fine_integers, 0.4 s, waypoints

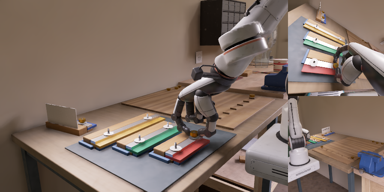R 302 292 35, 0 0 -100, 94 -35 0, 1, tips 12 50 154, 36 81 157, 9 63 99, -14 59 88, -30 57 79. Camera -38 858 317, 67 -71 -24, -73 -68 -4
30185,29155,3543,-25768,-17957,61,74,1223,4986,15445,3598,8096,15660,874,6284,9887,-1379,5906,8783,-3035,5708,7926

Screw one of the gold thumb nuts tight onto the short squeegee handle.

30169,29144,3509,-25769,-17959,57,0,2473,5290,15182,2805,7746,15296,872,6284,9855,-1385,5897,8701,-2992,5713,7941
